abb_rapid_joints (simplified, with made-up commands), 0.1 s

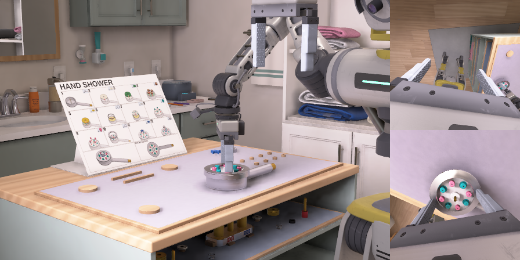R joints 39 134 -79 135 -83 47 -148, 145 -461 73, 0 0 -100, -50 -87 0, 96. L joints 138 16 -107 80 135 -97 61, 401 44 378, 0 0 -100, 0 -100 0, 110. Torso joints 470. Base. Camera 1066 803 442, -54 -83 -18, -84 54 0
T_ROB_R: MoveAbsJ [38.9,134.1,-78.7,135.0,-83.2,46.8,-148.3], v10, fine, tool0;
T_ROB_R: g_MoveTo 96.4;
T_ROB_L: MoveAbsJ [138.1,15.7,-106.6,80.3,135.3,-97.0,60.5], v10, fine, tool0;
T_ROB_L: g_MoveTo 110.0;
Set_torso [470.1];
Set_base [0.0,0.0,0.0];

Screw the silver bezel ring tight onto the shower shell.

T_ROB_R: MoveAbsJ [40.7,133.8,-79.3,135.0,-83.7,48.2,-166.1], v80, fine, tool0;
